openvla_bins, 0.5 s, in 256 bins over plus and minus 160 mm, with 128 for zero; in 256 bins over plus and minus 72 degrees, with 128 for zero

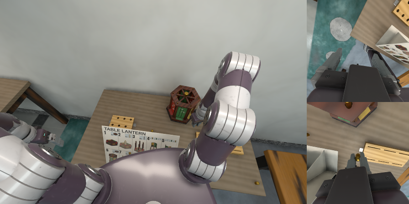R 261 138 813, 0 55 83, 96 -22 15, 16. L -480 201 602, 1 57 82, 98 -17 11, 94. Base. Camera 922, 0 -56 -83

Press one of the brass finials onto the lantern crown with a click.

166 39 123 128 128 128 0 129 128 128 128 128 128 255 128 128 128
